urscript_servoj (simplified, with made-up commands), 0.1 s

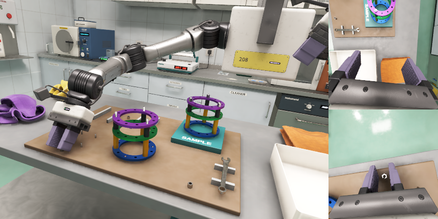R joints 59 50 -62 64 -118 46 15, 704 -473 35, 63 0 -78, -1 -100 -1, 26. L joints 76 31 -52 115 -80 97 -18, 435 64 295, -7 -45 -89, -98 19 -1, 94. Torso joints 338. Camera 1055 -87 317, -89 -29 -34, -34 94 8
right: servoj([1.0275, 0.8683, -1.0862, 1.1186, -2.0633, 0.8059, 0.2684])
right: rq_move(186)
left: servoj([1.3226, 0.5373, -0.9045, 2.0000, -1.4026, 1.6977, -0.3130])
left: rq_move(0)
set_torso([0.338])

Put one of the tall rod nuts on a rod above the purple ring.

right: rq_move(202)
